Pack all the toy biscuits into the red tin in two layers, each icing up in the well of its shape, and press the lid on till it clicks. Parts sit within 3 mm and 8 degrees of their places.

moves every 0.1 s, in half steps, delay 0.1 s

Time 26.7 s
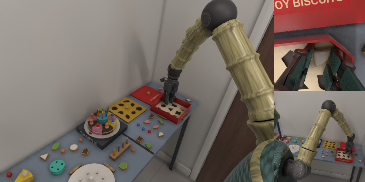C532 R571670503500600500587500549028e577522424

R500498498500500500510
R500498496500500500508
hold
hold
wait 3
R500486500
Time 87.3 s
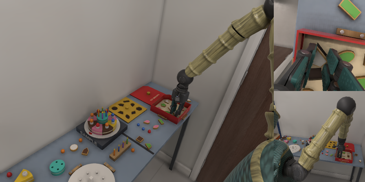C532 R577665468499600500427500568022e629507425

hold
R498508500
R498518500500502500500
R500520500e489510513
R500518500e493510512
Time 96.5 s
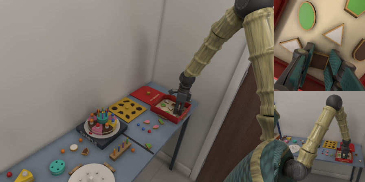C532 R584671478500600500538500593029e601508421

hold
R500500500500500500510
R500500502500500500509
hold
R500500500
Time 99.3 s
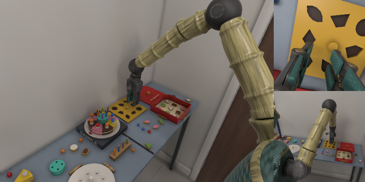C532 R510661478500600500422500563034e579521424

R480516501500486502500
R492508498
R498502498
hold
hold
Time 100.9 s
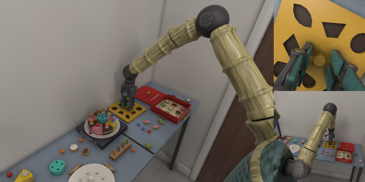C532 R504670478500600500414500552034e575528429

hold
hold
R500500500
hold
hold
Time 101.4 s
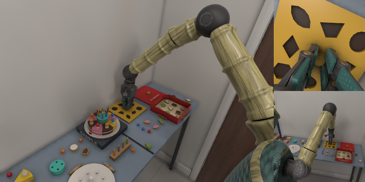C532 R504670478500600500414499552016e574528428

R502486498
R508470494500506500500
R525444487500520500500
R543428478500536500500e534440460
R567434471500550500500
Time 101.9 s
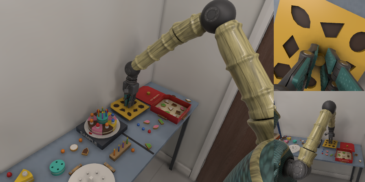C532 R508662477499600501420499560016e577523425

R590452468498558498500
R603476473498560498500
R611492481500562498500
R614498494500562498500e531466471
R612498507498562498500e533476484
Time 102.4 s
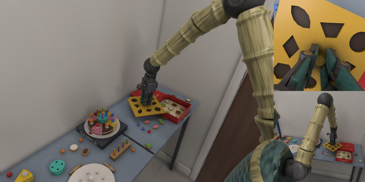C532 R534653470499600501465499594016e586506411

R609500523498562498500e527484489
R608500535500562498500
R602500547500562498500
R594500551500560498500
R574502550502554498500
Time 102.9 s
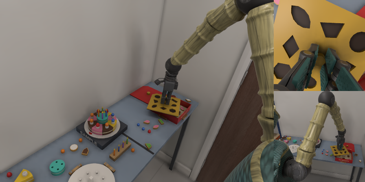C532 R563653479499600500522500597016e594502409

R554504543502548498500e497508514
R533508528500534498500e495510514
R517510515500516500500e494510510
R508506504502506500500e494504504
R500500500e498500502
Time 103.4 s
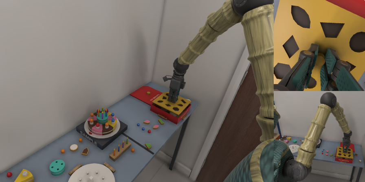C532 R574655487500600500552500586016e594505413

hold
hold
R500504498504500500500
R500508496510500500500
R500510496510500500500
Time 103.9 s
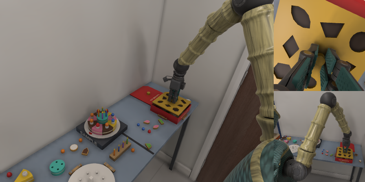C532 R574656487500600503552498585016e594505413

R500508496508500500500
R500506494
R500502490
R501500488
R500502490498500500500
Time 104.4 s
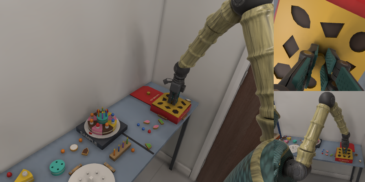C532 R574658485500600508552494585016e592504411

R500506496496500500500
R500510500492500500500
R500512500492500500500
R500514500492500498500
R500514502
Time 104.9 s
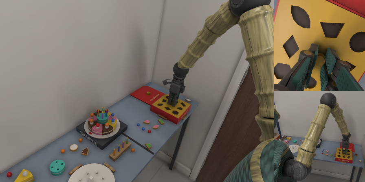C532 R574660485500600502552498585016e593506414

R500516502498500500500
R500514500
R502514500
R500510500
R498508500
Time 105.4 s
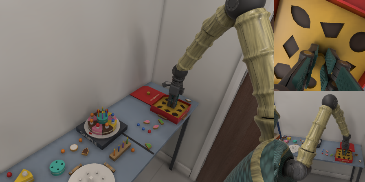C532 R574665485501600500552499585016e591509417

R500504500
hold
R500502500
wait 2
R500502500500500500516
hold
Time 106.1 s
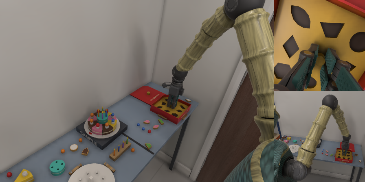C532 R574665485501600500552499585016e591509418

hold
hold
hold
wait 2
R500484498
R498470498
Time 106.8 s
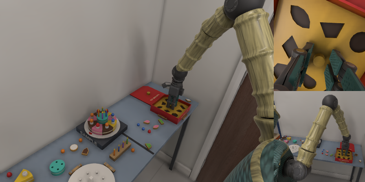C532 R574666486500600500552499585032e591510418

R492460492500498502500
R483462483500496500507e509478472
R467476472500492500500e495484472
R450490460500488500500e479490471
R433498445500486500500e466492468
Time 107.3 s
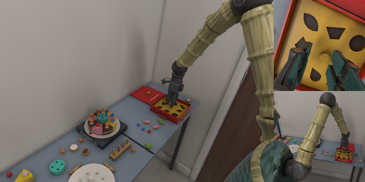C532 R570657482500600501549500587039e592504411

R421500434500486500500e458492462
R415500428500486500500e456494458
R417500430498488500500e458496458
R419502432498488500500e460500462
R423508436500486502500
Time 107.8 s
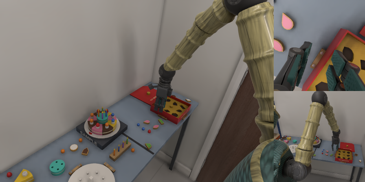C532 R549657465500600501538499593039e581503400

R437520447500486502500
R452528460498488500500
R471526477
R485516489500498502500
R496506494500498502500
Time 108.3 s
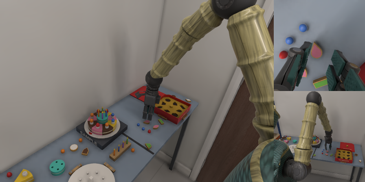C532 R534663452501600500528500596039e570505395

R500502498
hold
hold
R500508500500504500500
R500518500500508500500
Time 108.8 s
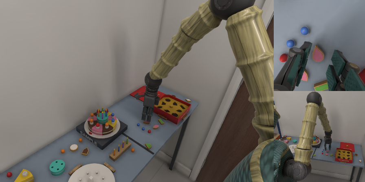C532 R533664452500600500527500596039e570506396

R498524502
R498522502
R500520498
R500518498
R500512500
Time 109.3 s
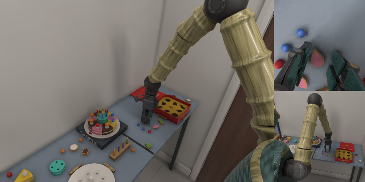C532 R533669452500600500530500595039e567509398

R500506500
hold
hold
R500500500500500500461
hold
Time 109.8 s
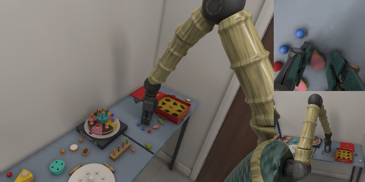C532 R533671452500600500530500595039e566510399

hold
R500500498
hold
hold
hold
R502486500
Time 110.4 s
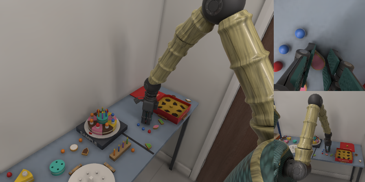C532 R533671452500600500530500595025e567510399

R506470504
R519448511500502500500e535470484
R537434518500506500500e549462480
R557444527500508500500e553464489
R572460538500508500500e552474505
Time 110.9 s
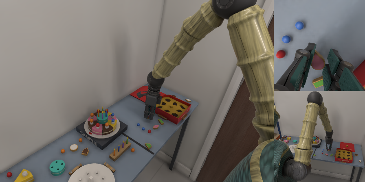C532 R538661454500600500532500595025e574504396

R586482546500508498500e553486523
R596494551500508498500e554492533
R600500549500508498500
R598500549500508498500
R594500549502508498500
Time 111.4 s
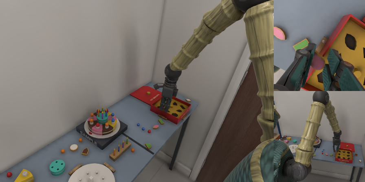C532 R561656466500600500539500592025e589500402

R586502546502508500500
R570510535500508500500e541506530
R551516527500506498500e527510529
R531518516502504498500e509510520
R516514507e499508512
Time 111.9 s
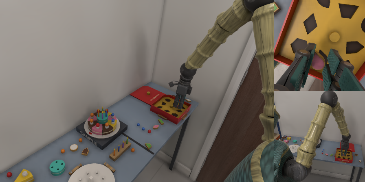C532 R582658477499600500546500589025e601501411

R508508500
R502502500
R498500500
R496498500
hold
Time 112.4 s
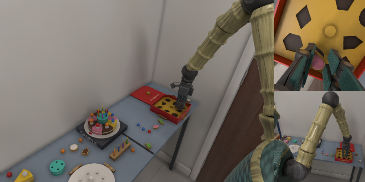C532 R585660478500600501547499588025e601502413

hold
hold
R498498498
hold
hold
R500500500
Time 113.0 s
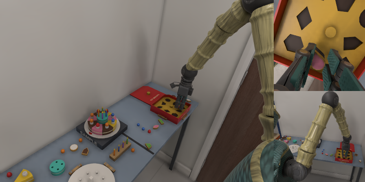C532 R584660478500600501547499588025e601502412

hold
R500506500
R500514498
R500520500
R500520500
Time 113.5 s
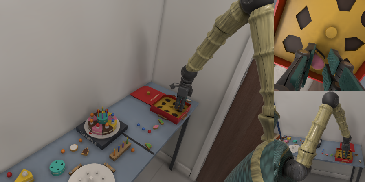C532 R584662478500600501547499588025e601503414

R500516498
R500512498
R500508500
R500506500
hold
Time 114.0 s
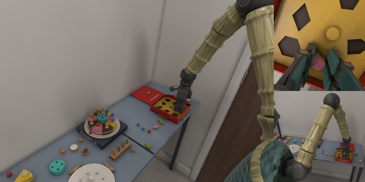C532 R584666478500600501547499588025e600505416

hold
R500500500500500500510
hold
hold
hold
hold
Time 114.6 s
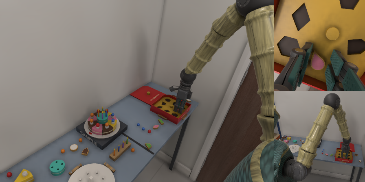C532 R584666478500600501547500588035e600506417

hold
R500486498
R498472498
R496460496500498500500
R494458494498492500500e513478473
R481472481500480500500e513482479
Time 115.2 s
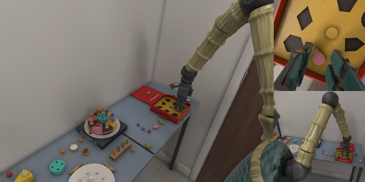C532 R584660478500600500545500589035e600503413

R466490466500466500500e505488484
R446498449500450498500e499490482
R431498435500442500500
R424500424500438500500
R420502422500438500500
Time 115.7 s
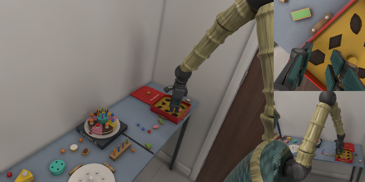C532 R571657465500600501506499600035e601499407

R420510424498438500500
R424520426498440502500e482506503
R437532437498444502500e481514515
R450536452498452502500e477520521
R467530470498468502500e483518519
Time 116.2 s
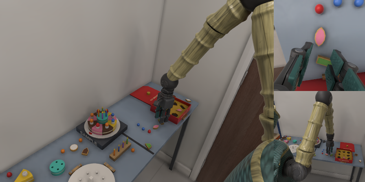C532 R551663446500600501452500588035e594499404

R483518485500484502500e491512516
R494508494500494502500e500506510
Re504502504
hold
hold
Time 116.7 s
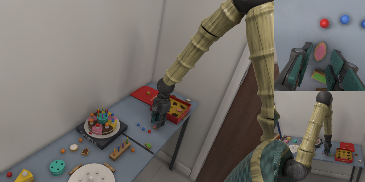C532 R548666443500600500442500581035e591502407

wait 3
R502500500
hold
R500500500
hold
hold
R500508500500502498500
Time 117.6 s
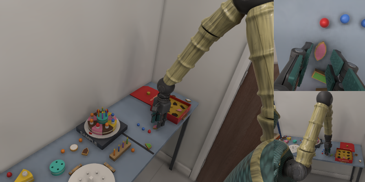C532 R548666443499600500442500581035e591502407

R500518500500506498500
R498522498
R498518498
R500510500
R500506500
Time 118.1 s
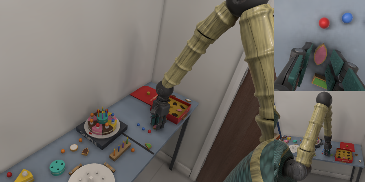C532 R548671443500600500444500583035e587505408

R500504500
hold
hold
R500500498500500500465
hold
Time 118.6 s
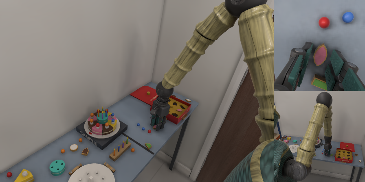C532 R548672443500600500444500583034e587505409

hold
R500498500
hold
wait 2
R500486502
R502470508500502502500
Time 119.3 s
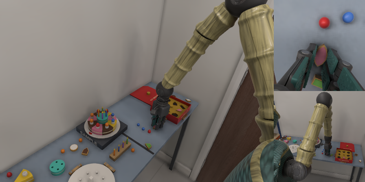C532 R548671443500600500444500583021e587505409

R507448528500504502500
R512434551500508500500e554476493
R516442577500512498500e552488509
R521462597500512498500
R523484609500514500500
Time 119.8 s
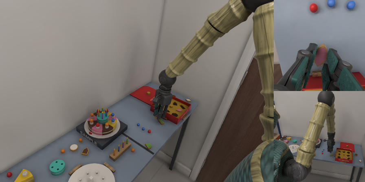C532 R550658454500600500449500586021e598500408

R523498609502514500500
R519510595502512500500
R515516571502510500500e502528542
R510518545502508500500e499522530
R505516522e495514516
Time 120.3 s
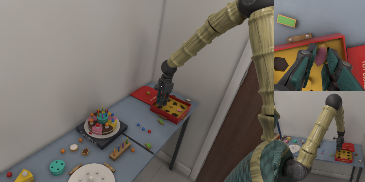C532 R556658480500600500460500591021e603507420

R502508506e496506506
Re498502500
hold
hold
R498510500
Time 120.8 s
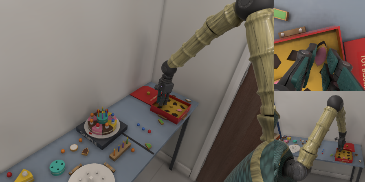C532 R557660483499600500461500592021e602509422

R498520500
R500522500
R500518498
R500512498
R500510498
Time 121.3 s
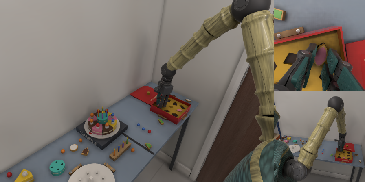C532 R557665483500600500461500592021e601511424

R500508500
hold
R498500500
R498500498
hold
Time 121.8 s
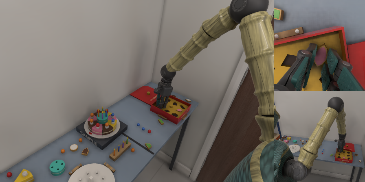C532 R557666483499600500461500592021e600512425

hold
R500500500500500498510
hold
hold
hold
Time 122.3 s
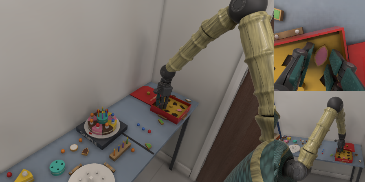C532 R557666483500600500461500592031e599512425

hold
hold
R500486498e514492499
R500470498e521484489
R500446496e523472475
R498428492500496500500e526464463
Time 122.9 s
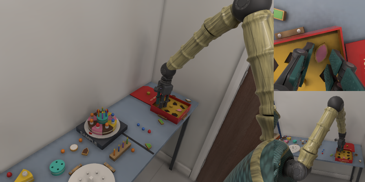C532 R557662483500600500461500592031e601511424

R493420478500484500500
R488426457500472500500
R479442437500462500500
R472462419500454500500e530470463
R463484402498452500500e517478471
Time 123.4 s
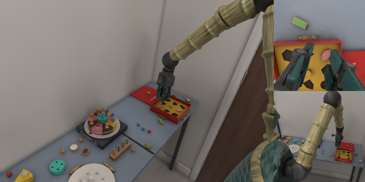C532 R553644472500600501440499580031e609500412

R455496394498452500500e501484472
R447500391498452500500e491488474
R441500393500452500500e487492479
R437500399500450500500
R433500405498450500500
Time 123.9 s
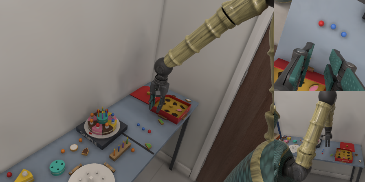C532 R540643444500600501411499545031e609495403

R426500410498452500500
R422500414498452500500e468510502
R418500420498452502500
R415502428496452502500
R409502431498452502500
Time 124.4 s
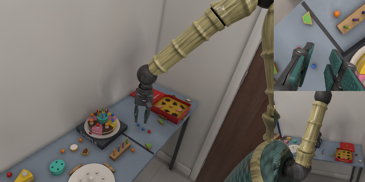C532 R519643420500600501400500501031e599496400

R403502437498452502500e445526517
R399500443498452500500e443534523
R396502451498452500500e439538521
R392508455498452502500e431544521
R384516458498452502500e423552522
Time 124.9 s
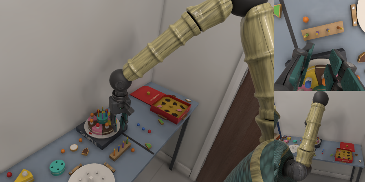C532 R493643405501600500410500456031e583503403

R382530466500452502500e413564522
R379544472500452502500
R387552478498452502500
R397558483498452502516
R418556492500456504500
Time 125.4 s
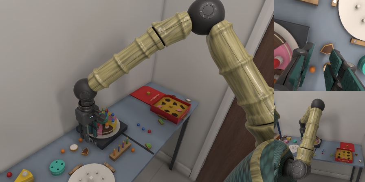C532 R461653396501600499439500421031e559521408

R438548495500462504500
R462532496500476502500
R480520499500488502500
R492508502500494502500
hold
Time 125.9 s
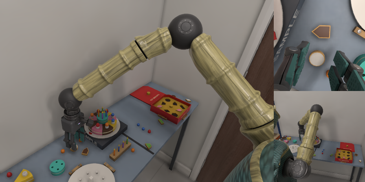C532 R449663395500600499461499408047e547536410

R502500500
Re502502506
R500500500
hold
R500502500
